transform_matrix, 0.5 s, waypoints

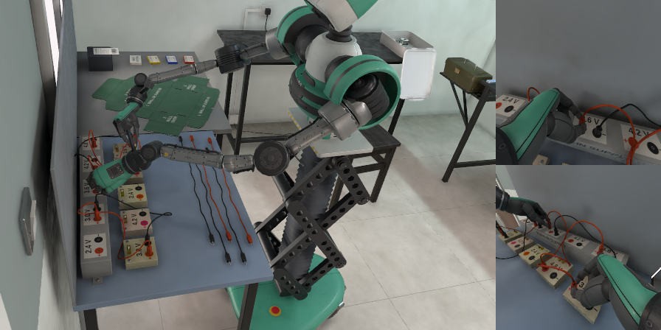R 592 -226 69, -21 57 -79, 94 35 0, 0, tips 15 36 124, 16 58 125, 6 45 63, -10 44 56, -22 42 50. L 714 31 104, 32 -55 -77, -86 -51 1, 1, tips 15 -35 124, 16 -58 125, 7 -44 66, -10 -42 59, -22 -40 53. Base. Camera 677 1140 972, -29 -76 -58, -95 28 12
right matrix: -0.280 0.937 -0.209 0.592 0.743 0.349 0.571 -0.226 0.608 0.005 -0.794 0.069; gripper: 0.000; thumb: 0.015 0.036 0.124; index: 0.016 0.058 0.125; middle: 0.006 0.045 0.063; ring: -0.010 0.044 0.056; little: -0.022 0.042 0.050
left matrix: 0.397 -0.861 0.319 0.714 -0.663 -0.509 -0.549 0.031 0.635 0.006 -0.773 0.104; gripper: 0.001; thumb: 0.015 -0.035 0.124; index: 0.016 -0.058 0.125; middle: 0.007 -0.044 0.066; ring: -0.010 -0.042 0.059; little: -0.022 -0.040 0.053
base: 0.000 0.000 0.000

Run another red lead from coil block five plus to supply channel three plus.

right matrix: -0.280 0.937 -0.208 0.592 0.743 0.349 0.572 -0.225 0.608 0.006 -0.794 0.059; thumb: 0.016 0.047 0.120; index: 0.018 0.047 0.121; ring: -0.010 0.044 0.055
left matrix: 0.397 -0.861 0.319 0.713 -0.663 -0.509 -0.549 0.030 0.635 0.006 -0.772 0.093; gripper: 0.000; thumb: 0.016 -0.039 0.123; index: 0.016 -0.053 0.124; ring: -0.010 -0.042 0.058; little: -0.022 -0.040 0.054
